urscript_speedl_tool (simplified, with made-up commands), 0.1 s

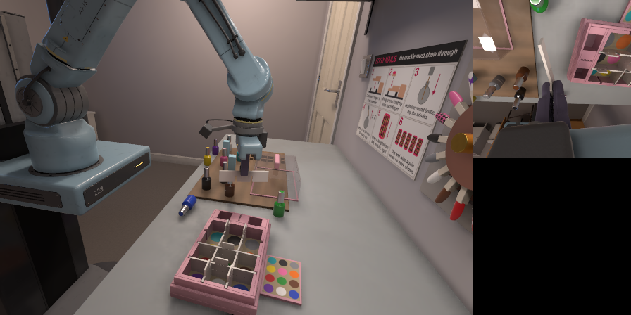R 30 216 488, -1 100 0, 9 0 -100, 2. Base. Camera 342, 2 36 93, 100 -6 0

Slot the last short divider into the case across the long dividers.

speedl(in_tool([-0.033, 0.190, 0.004, 0.01, 0.00, 0.56]), a=5)
rq_move(255)
set_base([0.000, 0.000, 0.00])
